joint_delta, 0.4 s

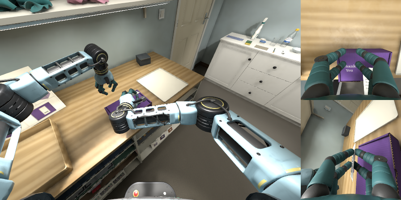R joints 72 -3 -98 90 3 -95 -107, 538 98 193, 94 -5 -34, -33 -43 -84, 0, tips 18 1 129, 19 15 129, -19 8 130, -19 -4 130. L joints 87 39 -84 79 -103 91 -11, 585 243 183, 13 11 -98, 64 -77 0, 22, tips 19 19 131, 19 -19 131, -19 -20 131, -19 19 131. Torso joints 752. Base. Head 0 49. Camera 133 2 609, 66 0 -75, 0 -100 0

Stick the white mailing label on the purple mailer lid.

R468481474431502548498500t500501500i500497499m500488494r500512494 L486483494478491483501501t500500500i500499500m500500500r500500500 B500500500 E500499
